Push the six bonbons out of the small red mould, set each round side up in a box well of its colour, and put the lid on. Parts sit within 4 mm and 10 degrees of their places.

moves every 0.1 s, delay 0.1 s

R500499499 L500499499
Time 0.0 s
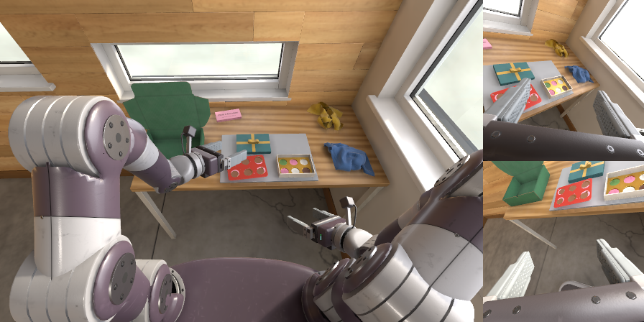C553 R547663318453561564588530537094e573559279 L494631358566537565575472440094e454547292

B502497502
B509491506
B517482511
R502501503 B526474516
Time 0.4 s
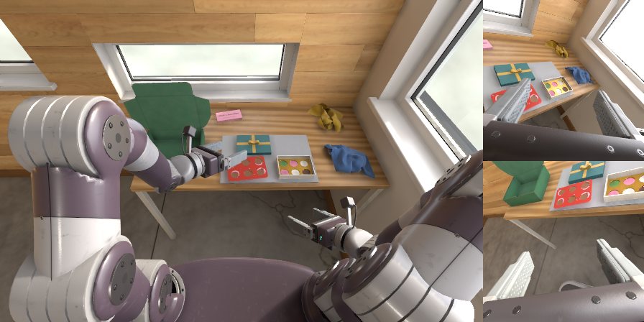C553 R548662319453561564588529537094e575559281 L495631358567536565575472440094e456547293

B533467521
L503501504 B538461524
B542457527
B544456528
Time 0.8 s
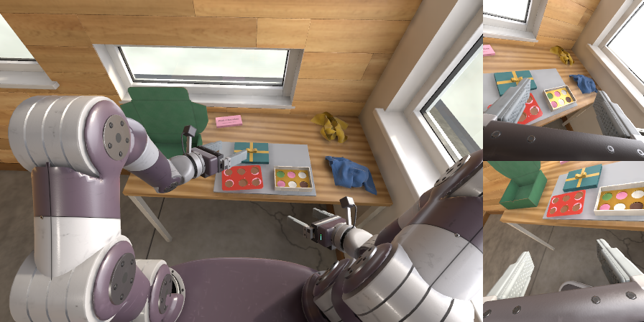C553 R547662318453561564588530537094e573559279 L494631358566537565575472440094e454547292

R500500500 L500500500 B544456528
B542456528
B539460525
B533466521
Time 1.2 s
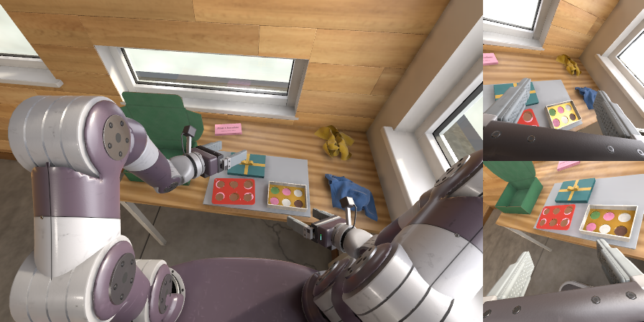C553 R547663318453561564588530537094e572559278 L494631358566537565575472440094e453547291

B527472518
B519481513
B510490507
hold
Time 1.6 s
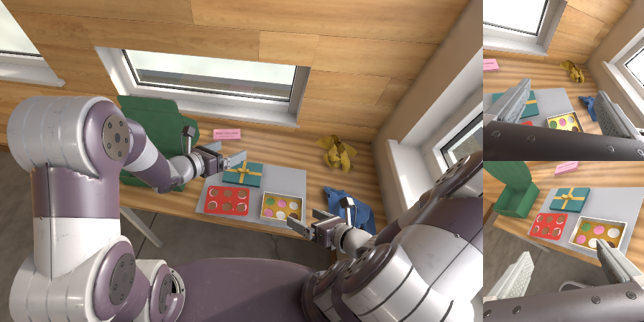C553 R546663317453561564588530537094e572559278 L493631357566537565575472440094e453547290

hold
hold
hold
hold
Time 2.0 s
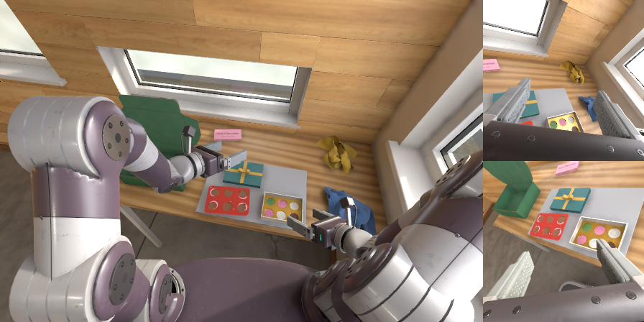C553 R547663318453561564588530537094e574559279 L494631358566537565575472440094e455547292

R501500500500500500469 L498511498496494496492
R499499499500500500460 L494521495493488492485
R499499499500500500460 L492524494492486490500
R499499499500500500460 L492525494492486490492
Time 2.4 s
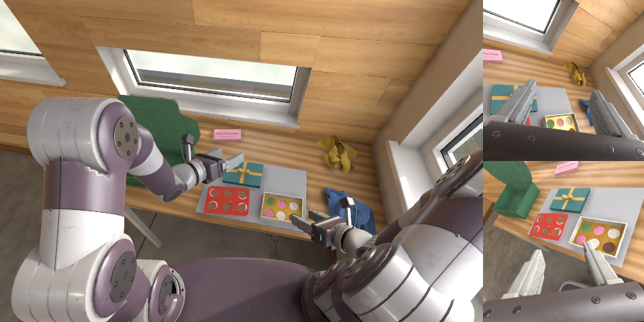C553 R547663318453561564588530537035e574559279 L492640356559537572579457457071e456551296

R500499499500500500460 L493525494492486491500
R500500500500500500480 L493525494492486491493
L493525494491486490500
L493526494491486490492
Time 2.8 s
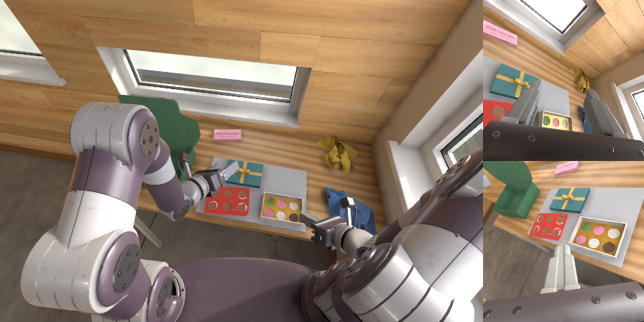C553 R547663318453561564588530537000e573559279 L489650354550538578579443477064e459559303

L493526494492486491500
L493525494492486491493
L493525493492486490500
L493525493492486490492
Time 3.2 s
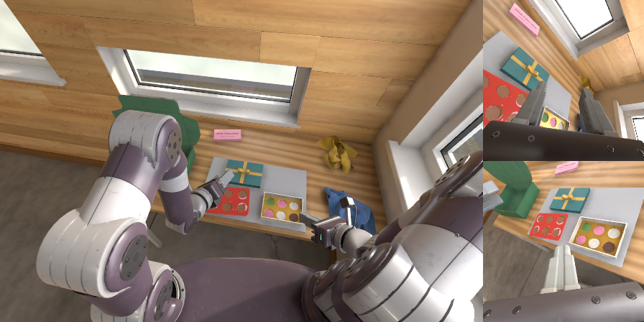C553 R547663318453561564588530537000e573559279 L486662352539542582572430502049e465569309

L493526493491486490500
L493526493491486491492
L493525493492486491500
L493526492492486490494
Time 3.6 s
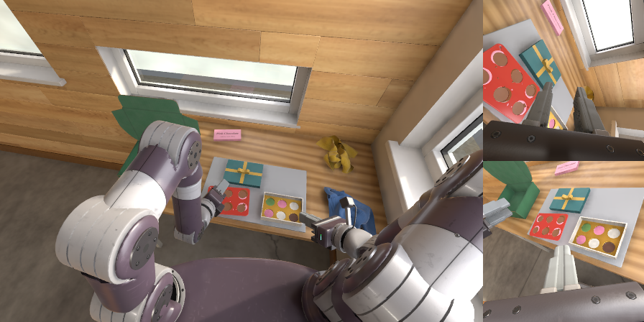C553 R547663318453561564588530537000e573559279 L483674349527548583558423526033e471578312

L493526492491486490500
L493526492491487491500
L494526493491487491500
L494526492491486491497
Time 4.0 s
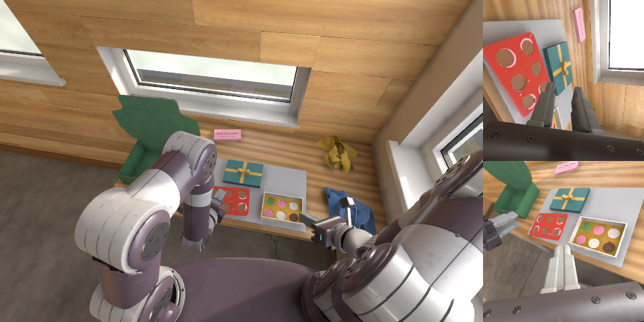C553 R547663318453561564588530537000e573559279 L481685346518556581539420546027e477587314

L493526492491486490500
L493526491491486490500
R499499499 L493526492491486491500
L494524493492487492500
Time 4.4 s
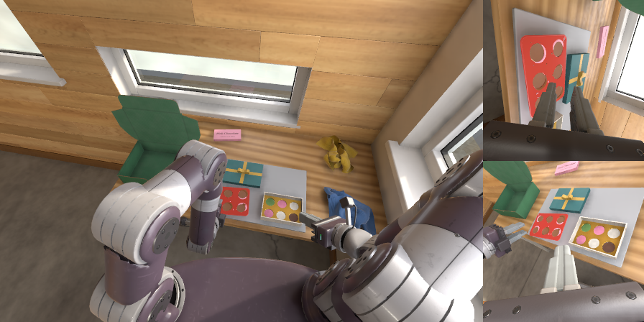C553 R547663318453561564588530537000e573559279 L478697343509564576515424563024e480594315

L497515495495492494500
L499504497
hold
hold
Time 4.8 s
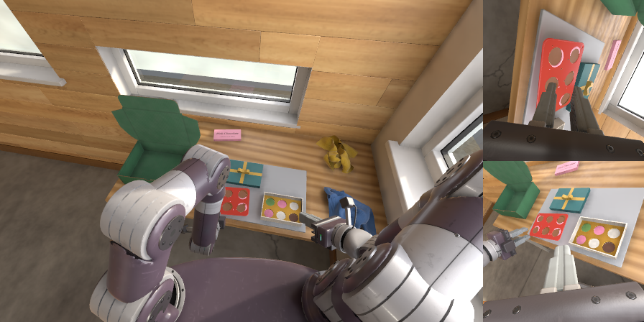C553 R547663318453561564588530537000e573559279 L477701341507567574506426567024e481596315

L499499500
hold
R499499499
hold
R499499499
hold
R499499499
hold
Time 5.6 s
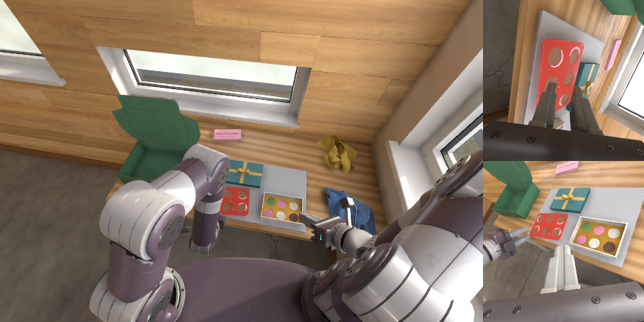C553 R547663318453561564588530537000e573559279 L477701341507567574506426567024e481596315

L499510500
L499528502500499500500
L499534505
L499529508
